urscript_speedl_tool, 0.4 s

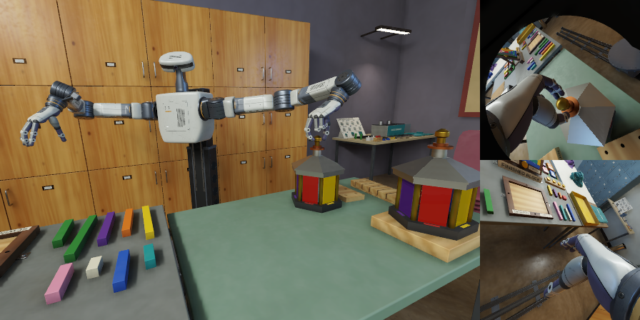R -765 86 889, 0 100 0, -35 0 -94, 96, tips 15 -12 123, 21 106 124, 4 106 125, -13 107 122, -28 104 102. L 292 106 856, 0 100 0, 97 0 23, 37, tips 15 -21 124, 24 -73 125, 7 -73 125, -10 -41 61, -22 -41 55. Base. Camera 368, -1 21 98, 100 4 0

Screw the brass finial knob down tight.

speedl(in_tool([0.000, 0.000, 0.000, 0.00, 0.00, 0.00]), a=5) # right
rq_move(0) # right
set_thumb([0.000, 0.000, 0.000]) # right
set_index([0.000, 0.000, 0.000]) # right
set_middle([0.000, 0.000, 0.000]) # right
set_ring([0.000, 0.000, 0.000]) # right
set_little([0.000, 0.000, 0.000]) # right
speedl(in_tool([0.001, 0.000, -0.001, -0.01, 0.00, -1.67]), a=5) # left
rq_move(158) # left
set_thumb([0.000, 0.000, 0.000]) # left
set_index([0.001, 0.003, 0.000]) # left
set_middle([0.000, 0.000, 0.000]) # left
set_ring([-0.002, -0.002, 0.008]) # left
set_little([-0.001, 0.000, 0.002]) # left
set_base([0.000, 0.000, 0.000])
